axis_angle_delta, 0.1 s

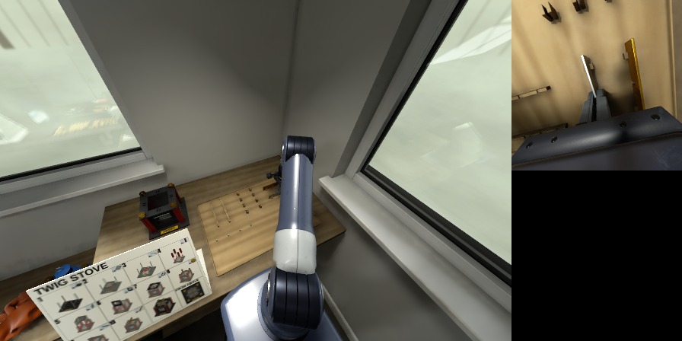R 537 -286 29, 0 10 -100, 100 1 0, 4. Base. Camera 16 117 813, 66 -31 -69, -43 -90 0

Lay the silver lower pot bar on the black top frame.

position: 0.1 0.3 2.5; rotation: 0.59 0.46 0.67 0.2; gripper: 0.0
base: 0.0 0.0 0.0
